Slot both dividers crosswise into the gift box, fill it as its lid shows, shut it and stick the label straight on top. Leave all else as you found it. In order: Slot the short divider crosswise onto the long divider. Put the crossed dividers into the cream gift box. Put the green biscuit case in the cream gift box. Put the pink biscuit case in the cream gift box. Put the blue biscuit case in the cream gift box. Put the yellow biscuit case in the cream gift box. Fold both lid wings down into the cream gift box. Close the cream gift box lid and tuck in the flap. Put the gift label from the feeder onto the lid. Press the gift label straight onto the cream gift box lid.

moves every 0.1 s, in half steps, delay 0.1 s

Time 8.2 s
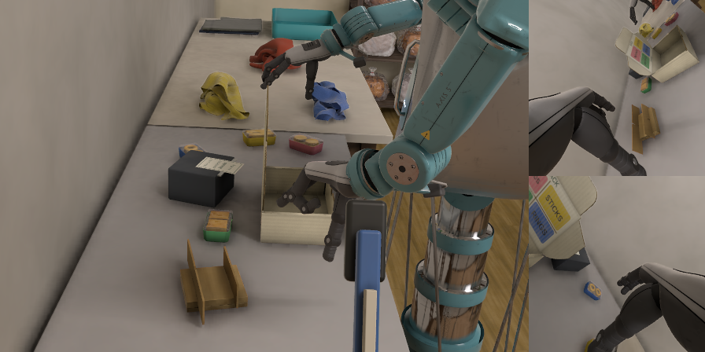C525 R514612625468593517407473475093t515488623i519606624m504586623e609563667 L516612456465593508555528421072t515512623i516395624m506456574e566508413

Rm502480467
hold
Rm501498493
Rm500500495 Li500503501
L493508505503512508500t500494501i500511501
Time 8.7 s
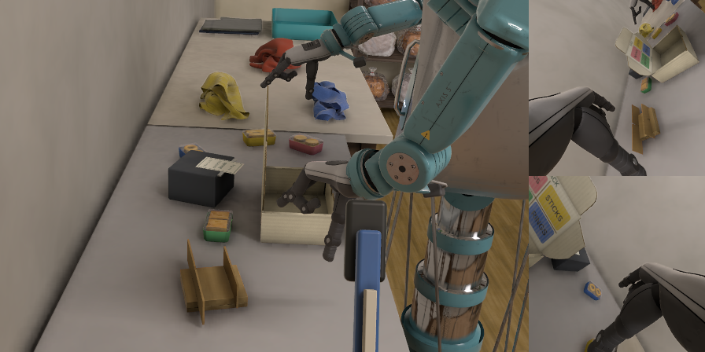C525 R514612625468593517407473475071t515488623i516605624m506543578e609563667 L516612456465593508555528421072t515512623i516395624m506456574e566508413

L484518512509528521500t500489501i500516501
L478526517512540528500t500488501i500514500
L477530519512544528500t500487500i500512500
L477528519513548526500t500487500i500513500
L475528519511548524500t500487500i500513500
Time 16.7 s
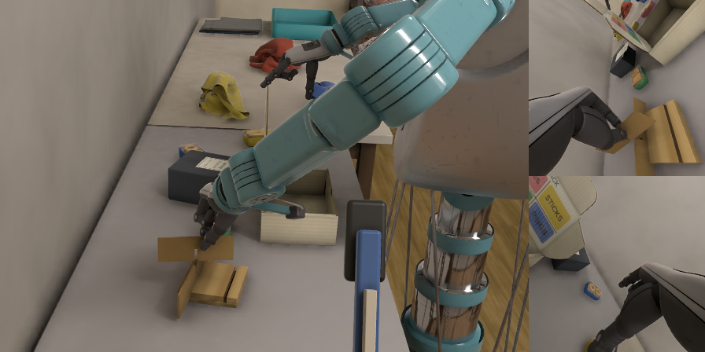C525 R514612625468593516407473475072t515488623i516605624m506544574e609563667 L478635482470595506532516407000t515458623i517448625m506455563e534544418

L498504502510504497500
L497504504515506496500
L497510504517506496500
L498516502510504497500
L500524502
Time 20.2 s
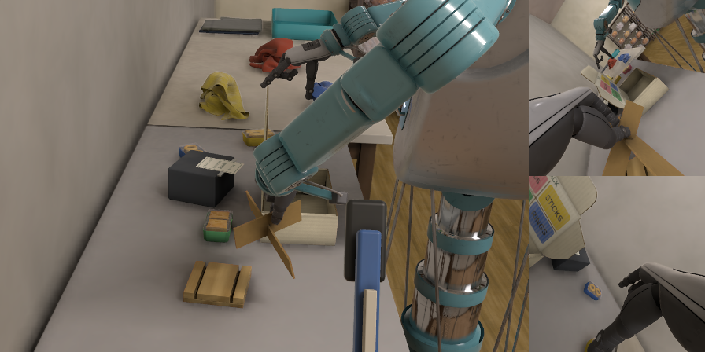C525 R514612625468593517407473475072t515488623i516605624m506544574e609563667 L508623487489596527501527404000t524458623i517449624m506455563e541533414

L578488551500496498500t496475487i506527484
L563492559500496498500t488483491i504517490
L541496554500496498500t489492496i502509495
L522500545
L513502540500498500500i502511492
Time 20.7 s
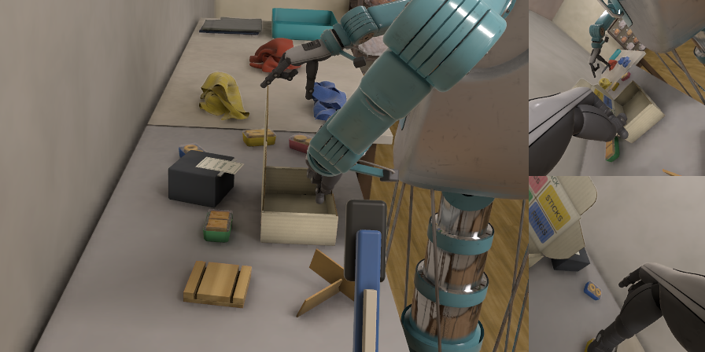C525 R514612625468593517407473475072t515488623i516605624m506544574e609563667 L524621501489596526505527404000t531438614i519462619m506455563e542534414

L511502538498498500500t488495498
L509504552498496500500t483525511i497486507m500501508
L505510579496496499500t483522511i497487507m500501512e489598519
L503512601496496499500t484521511m500501510
L504514607496496499500i498494501
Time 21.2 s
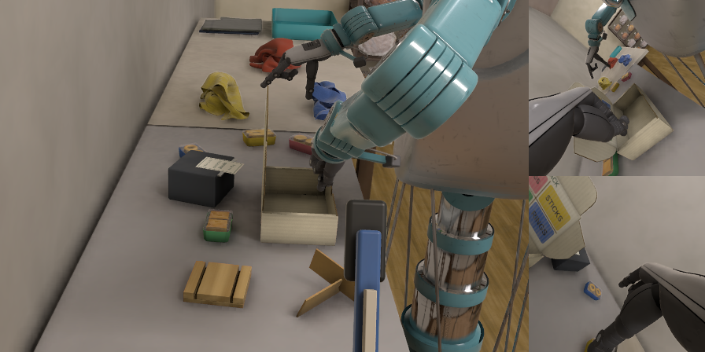C525 R514612625468593517407473475072t515488623i516605624m506544574e609563667 L526622516488596524508525403000t529448619i517453624m506457572e538546416

L497512613496496501500t488511505
L497514611496494499500t489508503i498497500
L499514611496494499500t489508503i498498501m500500498
L501508583t490508503m500500497
L501502538t490509503i497498501m500500497
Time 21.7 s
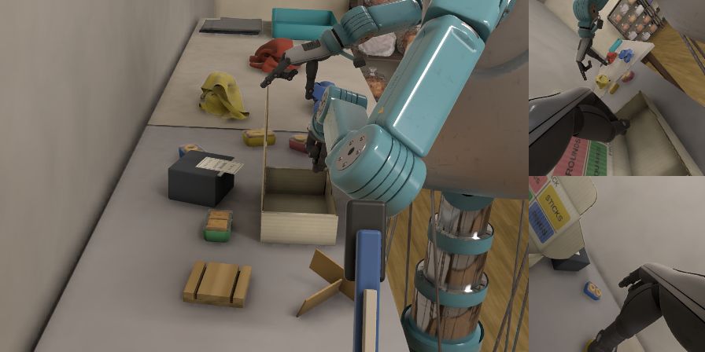C525 R514612625468593517407473475072t515488623i516605624m506544574e609563667 L526626545488597520512521403000t528448621i517453624m506457573e535581437

Li497498501m500500497
Lt491508502m500500497
R500500500 L500500500t494510502i496495501m500500498
Lt495519505i495485503m500501509
Lt493532506i494463504m499495531
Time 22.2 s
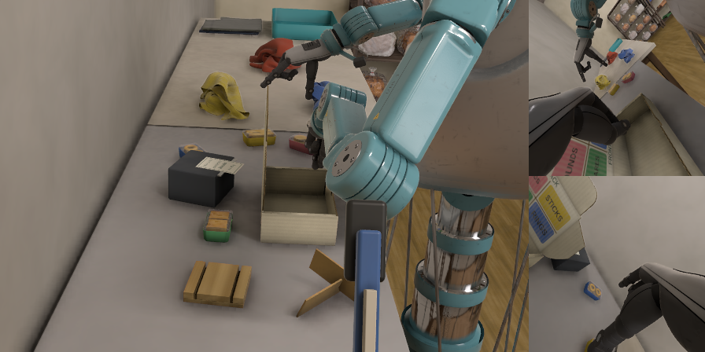C525 R514612625468593517407473475072t515488623i516605624m506544574e609563667 L526626547487597520512521403000t528453621i517451625m506457570e534585442

Lt493546505i498451501m498462552
Lt495545499i499457496m495438545
Lt496535496i504474495m497450525
Lt497519496i504487497m502468505
Lt497509498m502488500
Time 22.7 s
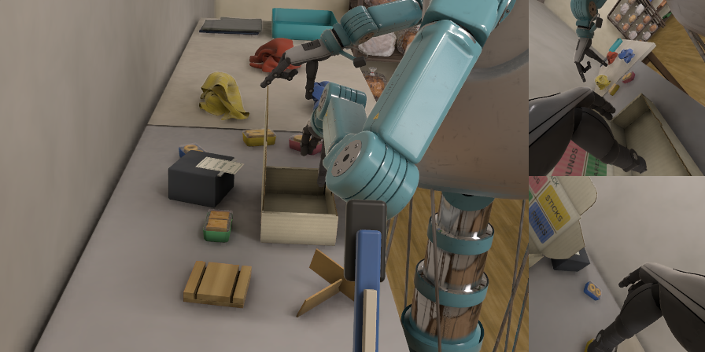C525 R514612625468593517407473475072t515488623i516605624m506544574e609563667 L526626547487597520512522403092t519508624i515397624m502404625e534585442

Li504498500m502492500
hold
Lt499500500
L505504480500504500500t499490502i501505502m500505500
L516510444504512503500t499488502i500510502m500511500
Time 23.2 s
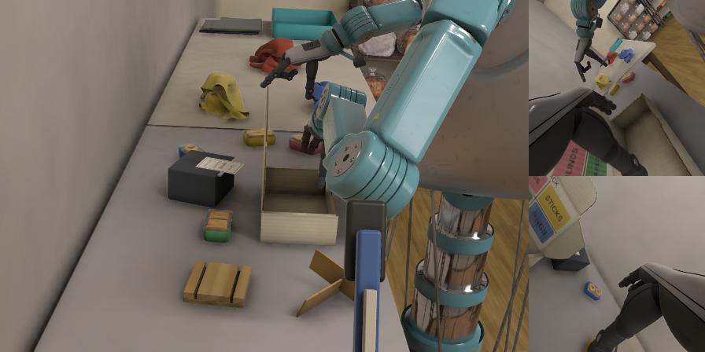C525 R514612625468593516407473475072t515488623i516605624m506544574e609563667 L527626546488597520511521403096t516512623i520394624m504395625e535584440

L526514413505518505500t499487501i501512501m500511500
L532516399505520507500t499488500i501511500m500511500
L530518399505520509500t499490500i501509500m500512500
L529518401505522509500t500489500i500511500m500512500
L531516403504526513500t500488500i500511500m500512500
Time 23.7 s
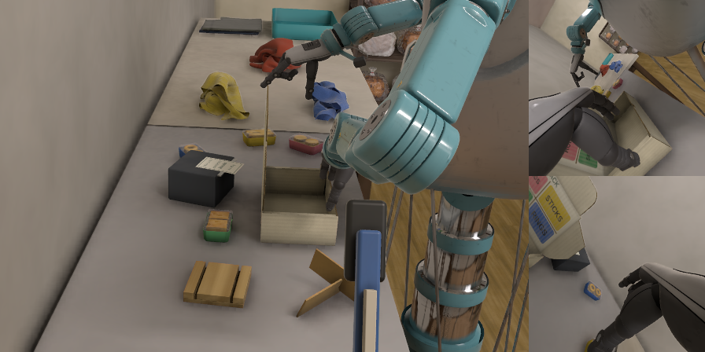C525 R514612625468593516407473475072t515488623i516605624m506544574e609563666 L533630524485595526494526404068t515494625i521410626m504412626e539565423

L531516403502530518500t500489500i500510500m500512500
L529516405499534524500t500490500i500511500m500512500
L525512406497536526500t500491500i500512500m500512500
L518510410493538525500t500491500i500512500m500506500
L512510411488540527500t500497500i500507500m500506500
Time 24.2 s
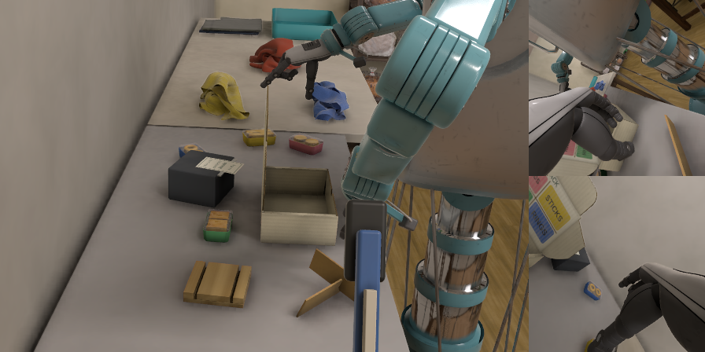C525 R514612625468593516407473475072t515488623i516605624m506544574e609563667 L540633498476592532462521410035t515479625i521428626m504430626e541543415

L508512412486542526500t500496500
L506510412486540526500t500498499i500503499m500502499
L503508430489532523500t501492498i500505498m500503499
L501504464494518513500t500498500i500500499m499500500
Li500498500
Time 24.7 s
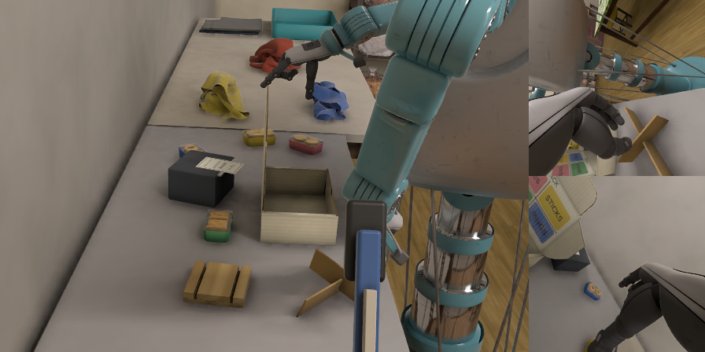C525 R514612625468593517407473475072t515488623i516605624m506544574e609563667 L541636478466588533431500428020t516471624i521436624m504435625e542529414

Li500497501m500499500
L500500500
hold
hold
L500520502501492496500
L500540502499486492500
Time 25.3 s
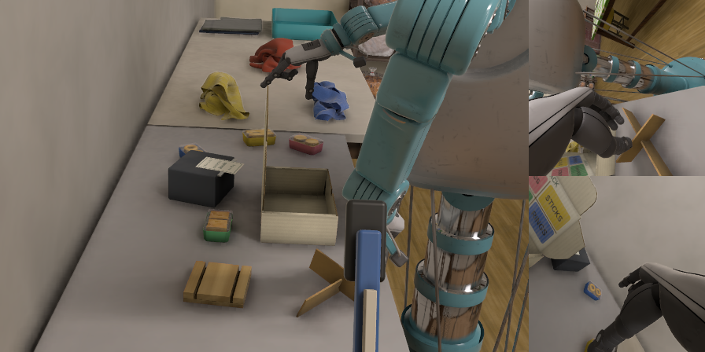C525 R514612625468593516407473475072t515488623i516605624m506544574e609563667 L541637478466589532432501426024t515473625i521433625m504434625e542530414

L500544500501488494500
L500538500
L500532500
L500530500
L500518500
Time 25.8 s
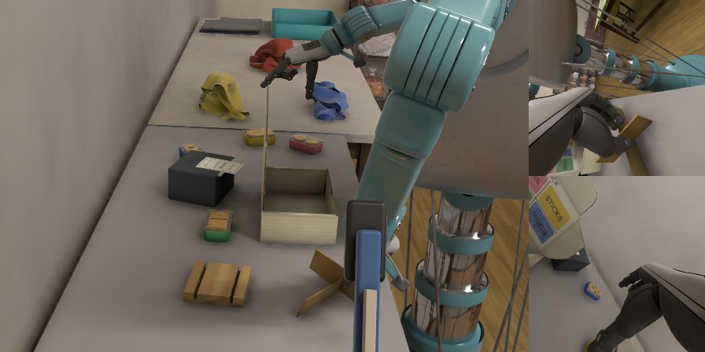C525 R514612625468593516407473475072t515488623i516605624m506544574e609563667 L541646478467589530436503423024t515473625i521433625m504434625e542539414

hold
L500500500
hold
Lt500496500i500503500m500502500
Lt500494500i500505500m500504500
Lt500494500
Lt500495500i500505500m500504500
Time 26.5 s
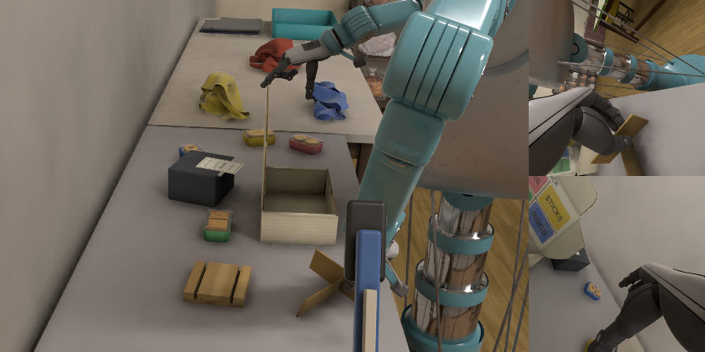C525 R514612625468593517407473475072t515488623i516605624m506544574e609563667 L541648478467589530436503423018t515469625i521437625m504436625e542541414

Lt500495500i500505500m500504500
Lt500495500i500505500m500504500
Lt500495500i500505500m500504500
Lt500495500i500505500m500504500
Lt500495500i500505500m500504500
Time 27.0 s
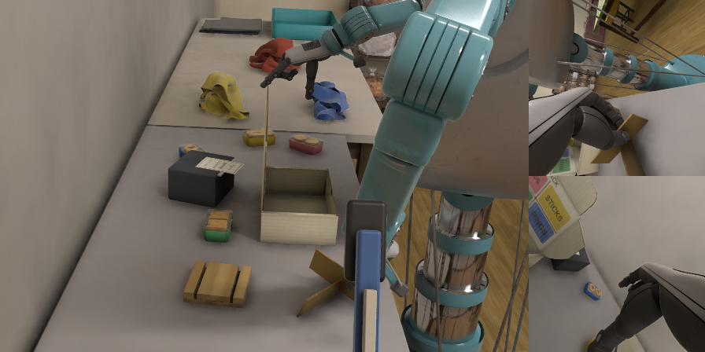C525 R514612625468593517407473475072t515488623i516605624m506544574e609563667 L541648478467589530436503423004t515462625i521444626m504442625e542541414

Lt500495500i500506500m500505501
Lt500499499i500501499m500505500
Lt500497499i500502499m500501500
Lt501485494i499510496m500503497
Lt503472488i498518493m500506496
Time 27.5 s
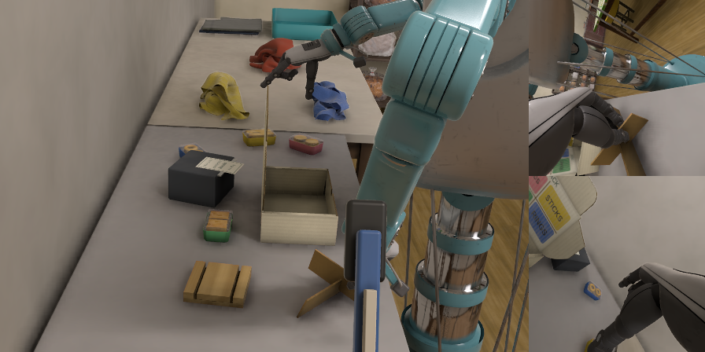C525 R514612625468593517407473475072t515488623i516605624m506544574e609563667 L541648478467589530436503423000t515460625i521446626m504446625e542541414

Lt504465482i498524488m501510494
Li499524488
hold
hold
hold
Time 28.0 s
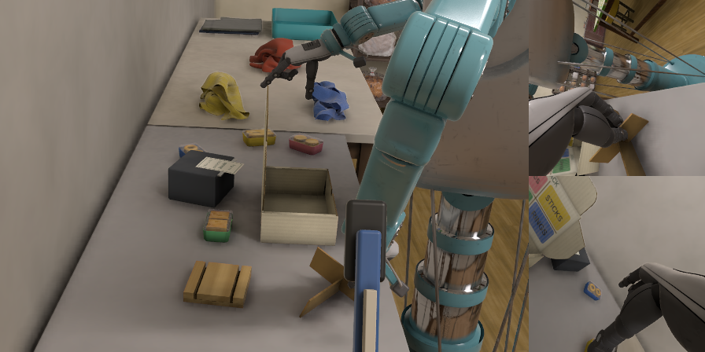C525 R514612625468593517407473475072t515488623i516605624m506544574e609563667 L541648478467589530436503423000t515458624i521447626m505446625e542541414

L500472502
L499444510502500500500
L496438542515494496500
L494450574530488490500
L491456594538486487500
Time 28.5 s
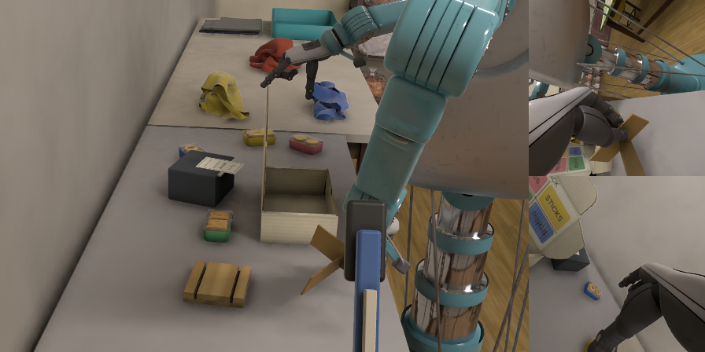C525 R514612625468593517407473475072t515488623i516605624m506544574e609563667 L540637486469587538440513421000t515458624i521447626m505446625e542536414

L489458597538484487500
L487454597538484487500
L485450595536486485500
L480446592534486484500
L476444590535486482500e486546516
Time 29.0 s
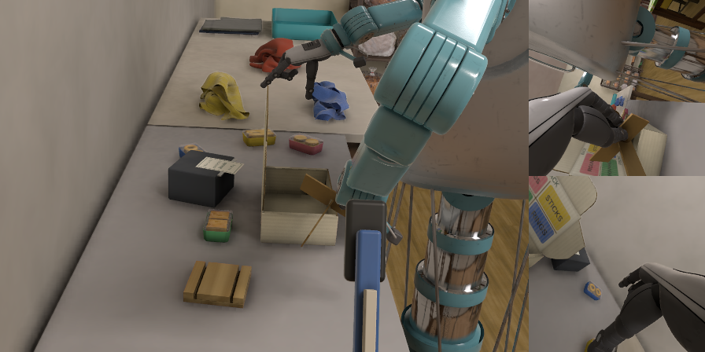C525 R514612625468593517407473475072t515488623i516605624m506544574e609563667 L537625510472576559453543423000t515458624i521447626m505446625e541545415

L476444592531486478500
L473446593528484473500
L473452595523478467500
L473460597517476460500
L483474599504480456500
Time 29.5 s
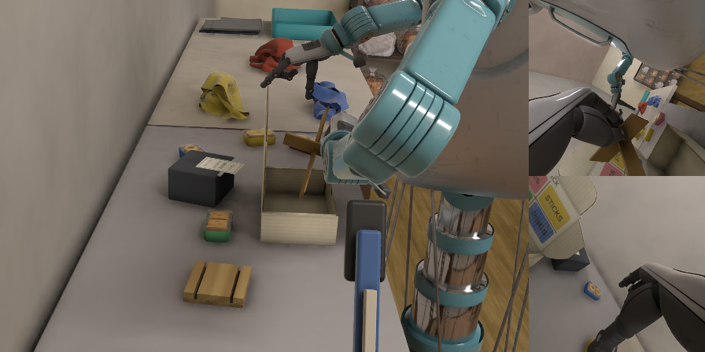C525 R514612625468593517407473475072t515488623i516605624m506544574e609563666 L530610538480565573484571432000t515458624i521447626m505446625e538564423

L497488598490486456500
L504506587476488467500e596646580
L503524571462490479500e595636604
L497540552450490493500
L495544536445494503500t505467483
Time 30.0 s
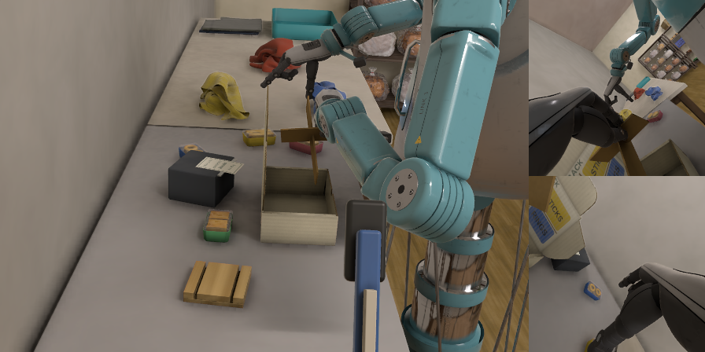C525 R514611624468593517407473475072t515488623i516605624m506544574e609563667 L530612558492582557508557419000t515458624i521447626m505446625e552591439

L496544514444498509500
L499544494444502513500
L499542480446506513500
L499540478448506513500
L500526484464504509500
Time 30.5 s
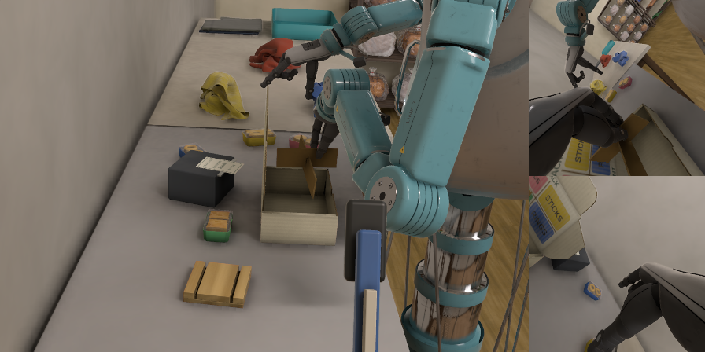C525 R514611625468593517407473475072t515488623i516605624m506544574e609563667 L529624557483598512505513401000t515458624i521447626m505446625e551602460

L501510494
hold
hold
L498506500
L486534496504506499500
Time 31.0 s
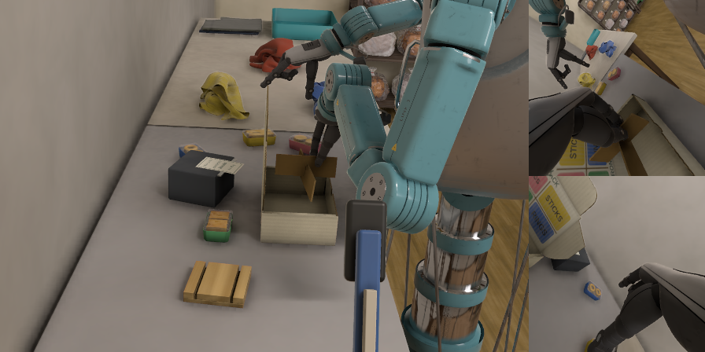C525 R514612625468593517407473475072t515488623i516605624m506544574e609563667 L529627555480598501503502400000t515458624i521447626m505446625e549603464

L475562493508512497500
L475578493
L486578496
L496556499
L500528500
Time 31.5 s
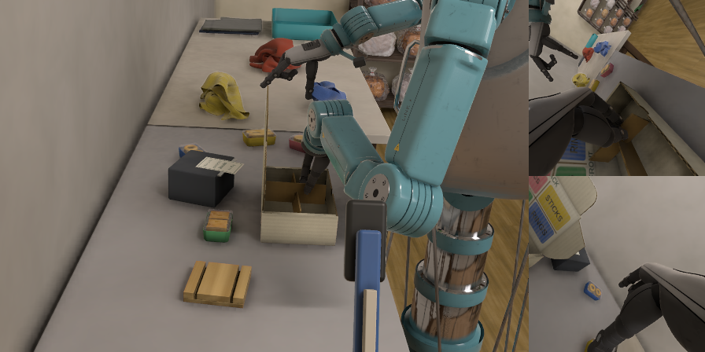C525 R514612625468593517407473475072t515488623i516605624m506544574e609563667 L525643554482598506498505400000t515458624i521447626m505446625e549601459

L500516500502500500500
L500516500
L502516500
L502518500
L500518500t506467483m499511495
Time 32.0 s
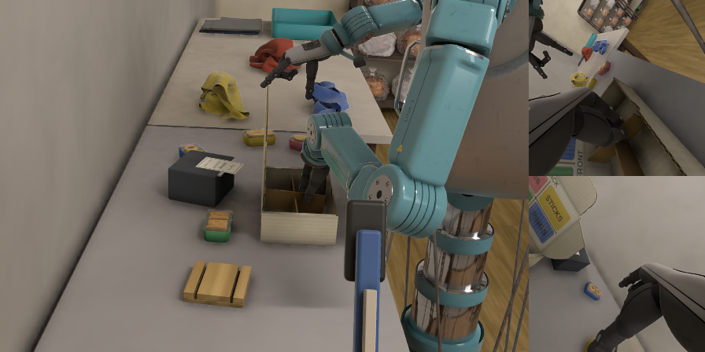C525 R514612625468593517407473475072t515488623i516605624m506544574e609563667 L525648554481598506498506400000t515458624i521447626m505446625e551602458

L500518500
hold
L502508498m501509495
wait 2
L502502498
L502498500
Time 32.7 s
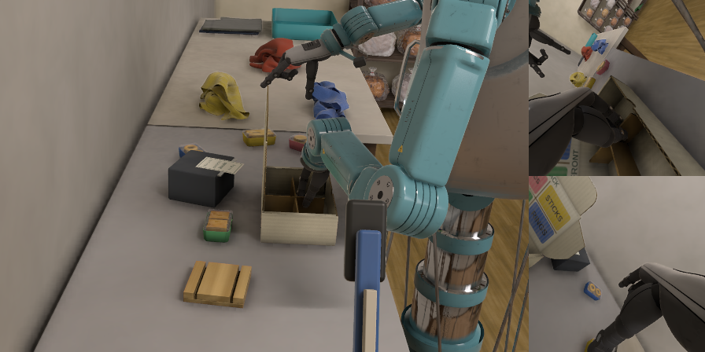C525 R514612625468593517407473475072t515488623i516605624m506544574e609563667 L524650554481598507498507400000t515458624i521447626m503446625e551602458

L501498506
L502498514
L502500512
hold
hold
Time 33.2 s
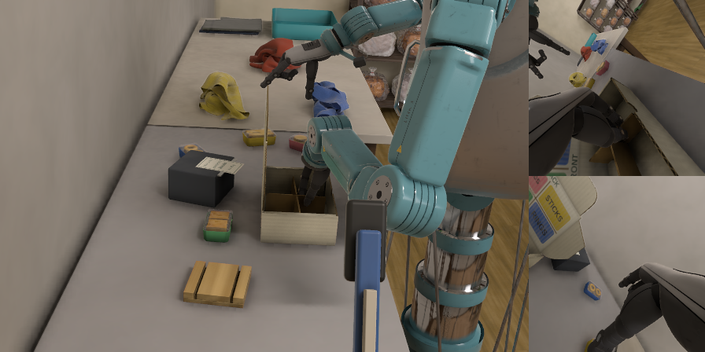C525 R514612625468593517407473475072t515488623i516605624m506544574e609563667 L525649556482598506498506400000t515458624i521447626m504446625e551602460

hold
Lt503483493i499512495m501505498
Lt500501500i500501500m500501500
Li500499500m500499500
Lt500501500i500498500m500498500
Lt500501499i500498499m500497499
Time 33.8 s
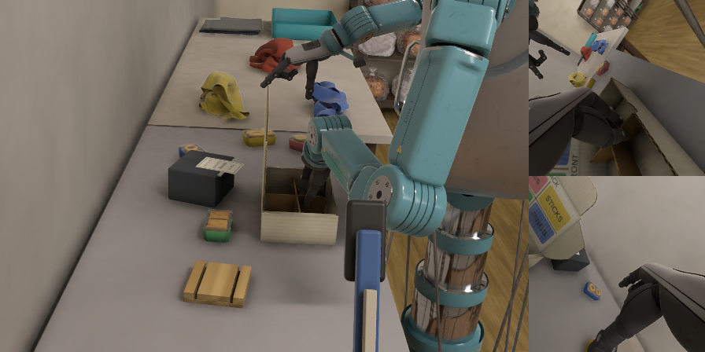C525 R514612625468593517407473475072t515488623i516605624m506544574e609563667 L525649556482598506498506400000t515461625i521446626m504445625e551602460

Lt500502500i500497500m500497500
Lt500507499i500493499m500494500
Lt500506500i500494500m500496501
Li500496500m500498500
Li500499500
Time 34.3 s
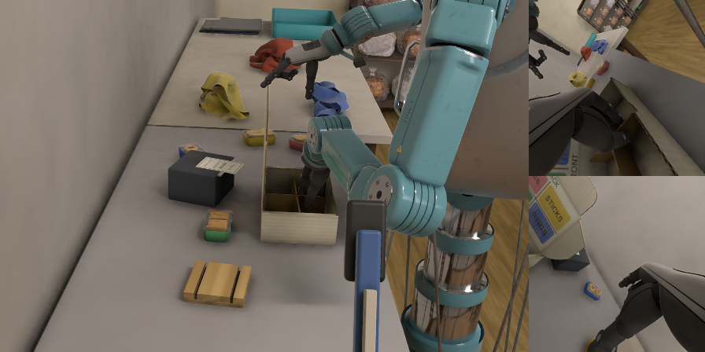C525 R514612625468593517407473475072t515488623i516605624m506544574e609563667 L525649556482598506498506400013t515467624i521439625m504439625e551602460

hold
hold
L500470500t500505500i500495500m500494500
L500440498t500511500i500489500m500489500
L498422488t500516500i500484500m500485500
L496422473498502500500t500518500i500482500m500483500e484488482
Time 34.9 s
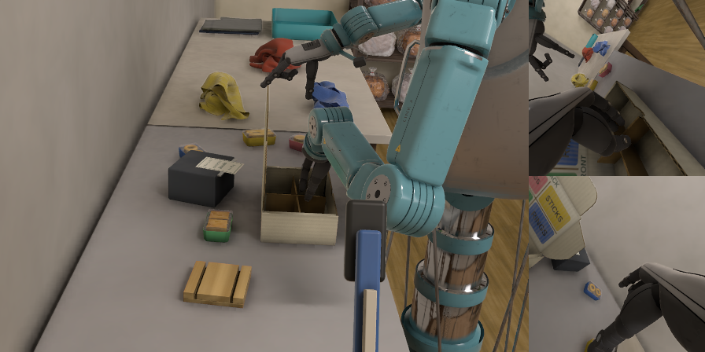C525 R514612625468593517407473475072t515488623i516605624m506544574e609563667 L525641556481598506498506400027t515474624i521432625m504432625e549601459

L492444440t500519500i500482500m500482500
L490470410498504498500t500519500i500482500m500481500
L488484393498504498500t500518500i500484500m500481500
L487486389498504498500t500516499i500486500m500481500
L486486391498504500500t500513499i500491500
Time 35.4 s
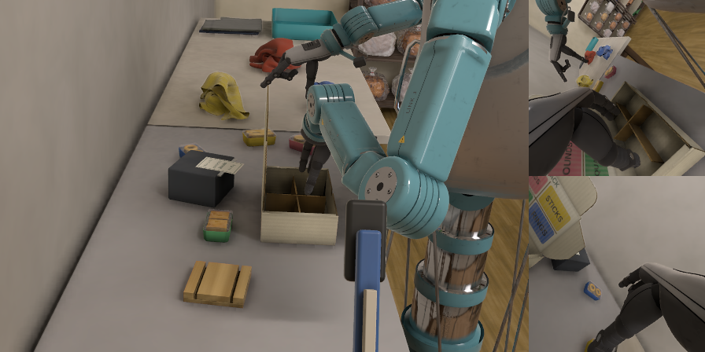C525 R514612624468593516407473475072t515488623i516605624m506544574e609563666 L523630538482598506496505400077t515499625i521407626m504407625e547592443

L486486391496504499500i500493499
L486486393496504497500i500496499
L480488396498506498500
L468492407498506500500
L455496417496504501500
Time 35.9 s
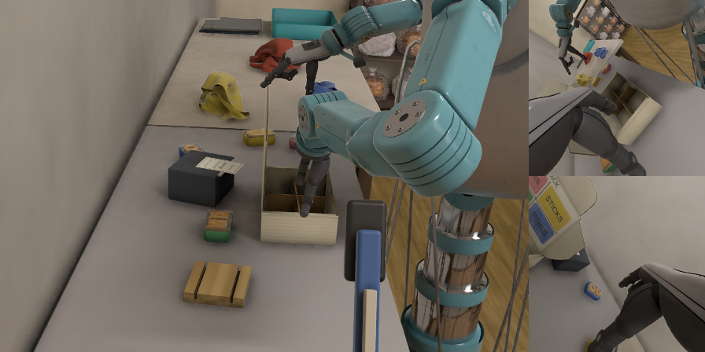C525 R514612624468593516407473475072t515488623i516605624m506544574e609563666 L519626510484599505491504400096t515512623i521395625m504394625e544561418

L439500427497504506500
L426506438497506508500
L415510454497506508500
L413514470497506508500
L422516492499506510500
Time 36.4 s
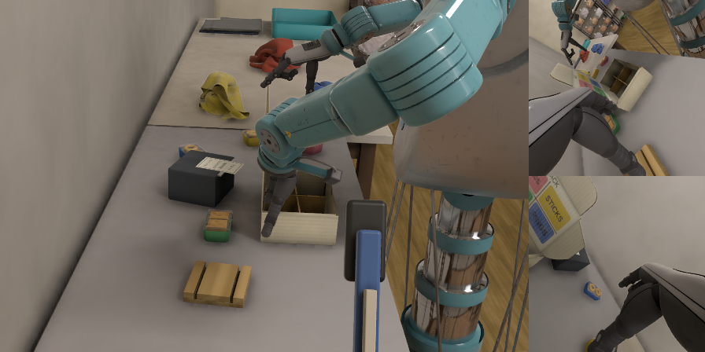C525 R514612625468593517407473475072t515488623i516605624m506544574e609563666 L502627492479598503487501401096t515512623i521396625m504394625e539544415

L433518515499506510500
L448522539499506508500
L461522561499506506500
L473522583501506506500
L483524599501506506500
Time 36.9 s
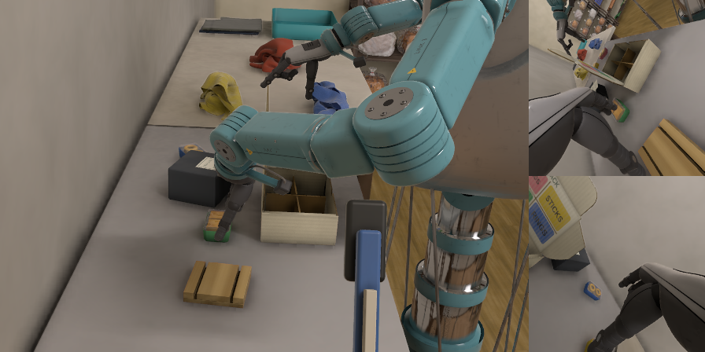C525 R514612625468593517407473475072t515488623i516605624m506544574e609563666 L486632498473596504481499402096t515512623i521396625m504394625e537565423

L488524607501506506500
L488524607503504506500
L488524607503504506500
L489522599501504504500
L494512562501504504500
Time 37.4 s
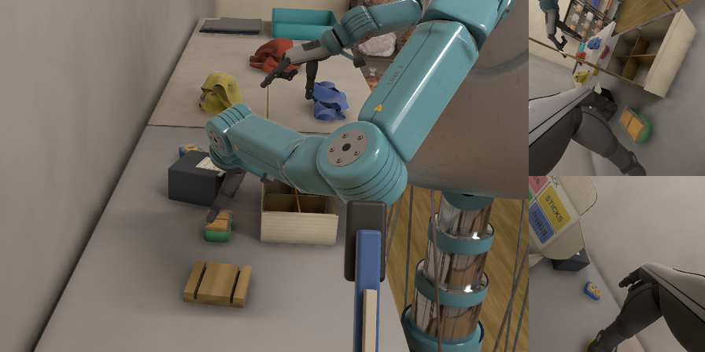C525 R514612625468593517407473475072t515488623i516605624m506544574e609563666 L481639528468594508476500403096t515512623i521396625m504394625e529585448

L499504522
hold
hold
hold
Li499499499m500507500
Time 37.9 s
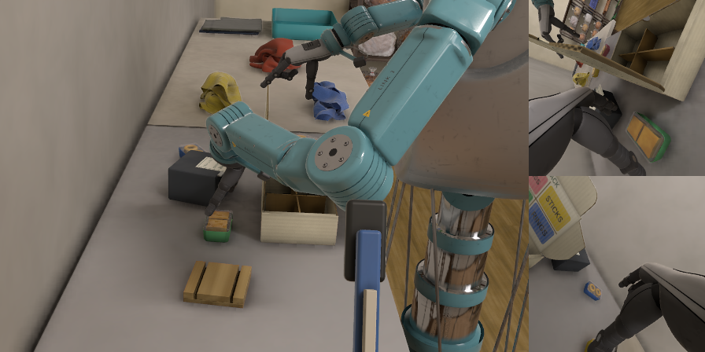C525 R514612625468593517407473475072t515488623i516605624m506544574e609563666 L480640534467594508474500403096t515512623i521396625m504394625e528586450

Li497499499m500533494
Li495498499m501555473
Lm502552456
Li497496498m504530460
hold
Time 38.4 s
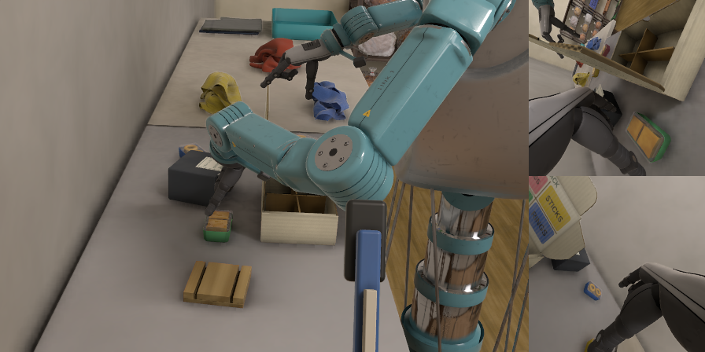C525 R514612625468593517407473475072t515488623i516605624m506544574e609563666 L480640534467594509475500403076t515512623i517396624m504447602e528586450

Lm500503492
Lm500501494
Lt500497501i500501500m500500495
L500502500500492500500t500499501i500498500
L500506502500478500500
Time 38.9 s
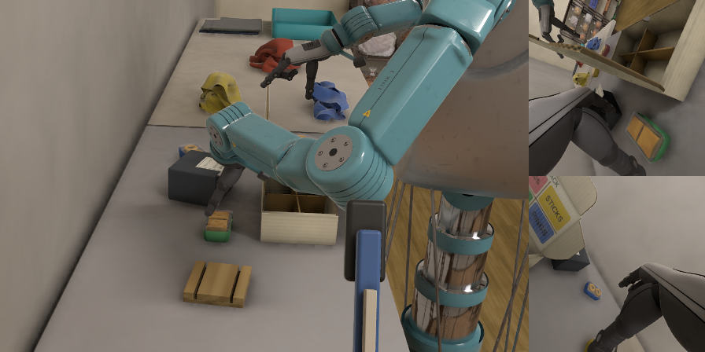C525 R514612625468593517407473475072t515488623i516605624m506544574e609563666 L480640534467594508475500403068t515511623i516399625m506457575e528586450

L502510502500472500500
L500514502500470500500
L500520500500478500500
L500532500
L500538500
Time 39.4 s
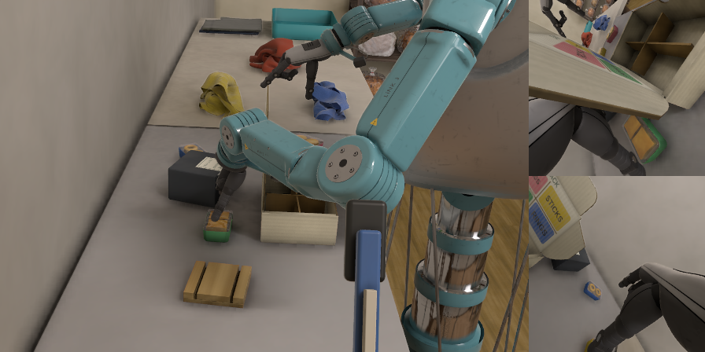C525 R514612625468593517407473475072t515488623i516605624m506544574e609563666 L481643534466594501496500400069t515511623i516396624m506457574e533590451

L502542500
L502532500
hold
hold
hold
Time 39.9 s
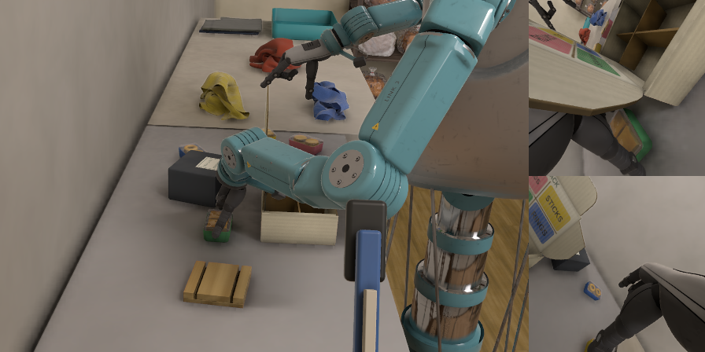C525 R514612625468593517407473475072t515488623i516605624m506544574e609563666 L481652534466594501496500400069t515511624i516396624m506457574e534592453

Lt500496501i499507501
Lt500494501i499509501
Lt500494501i500508501
Li500506500
Li500505500
Li500505500
